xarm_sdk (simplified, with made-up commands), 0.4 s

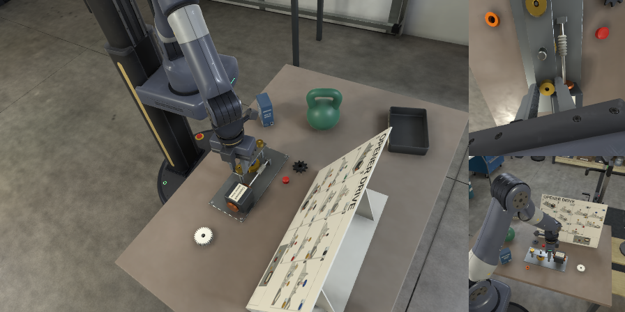R 394 -257 815, 0 0 -100, 100 8 0, 28. Base. Camera 754 -677 1541, -42 48 -77, 86 48 -17
arm.set_servo_cartesian([394.2, -257.0, 815.5, -179.9, 0.2, 94.5])
arm.set_gripper_position(215)
base.move(0.0, 0.0, 0.0)

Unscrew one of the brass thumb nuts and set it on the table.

arm.set_servo_cartesian([394.1, -257.4, 815.9, -180.4, 0.1, 42.5])
base.move(0.1, 0.0, 0.0)
